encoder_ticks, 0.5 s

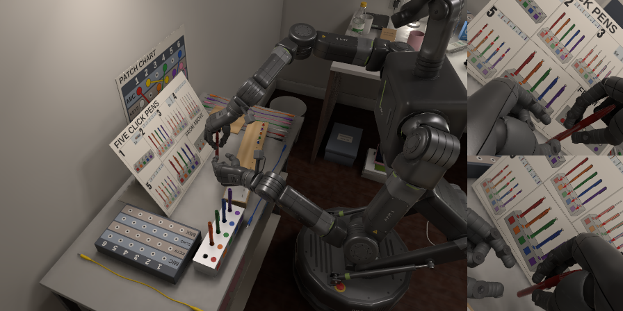R joints 102 8 -102 75 64 -57 63, 613 57 892, 3 2 -100, 96 26 3, 5, tips 15 36 125, 24 55 125, 6 57 125, -10 42 58, -22 41 53. L joints 23 19 -12 103 45 -42 65, 589 109 884, 34 -91 -25, -93 -37 7, 11, tips 15 -28 124, 16 -65 126, 7 -43 74, -10 -40 66, -22 -39 59. Torso joints 228. Base. Camera 441 916 1695, 10 -71 -70, -99 -14 0
3204,2144,882,2900,2781,1395,2765,5,15,36,125,24,55,125,6,57,125,-10,42,58,-22,41,53,2314,2265,1910,3225,2556,1571,2793,11,15,-28,124,16,-65,126,7,-43,74,-10,-40,66,-22,-39,59,228,0,0,2048

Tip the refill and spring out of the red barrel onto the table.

3204,2144,882,2900,2781,1395,2765,8,15,36,124,24,57,125,6,59,125,-11,41,63,-22,40,57,2314,2265,1910,3225,2556,1571,2793,11,15,-28,124,16,-65,126,7,-43,74,-10,-40,66,-21,-39,59,228,0,0,2048
